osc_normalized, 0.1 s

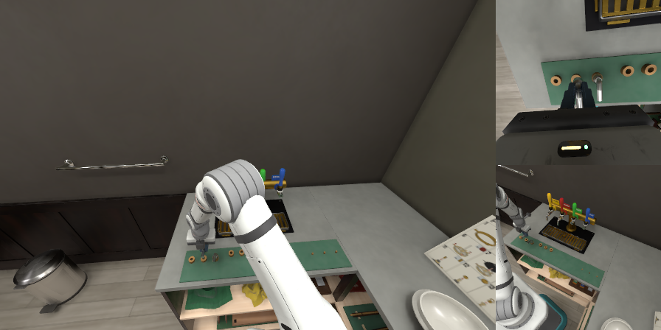R 417 416 89, 6 7 -100, 22 -98 -5, 13. Base. Camera 13 162 806, 84 11 -53, 13 -99 0

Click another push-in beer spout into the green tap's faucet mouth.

[0.076, -0.091, 0.038, 0.088, -0.110, -0.008, 1.00, 0.000, 0.000, 0.000]
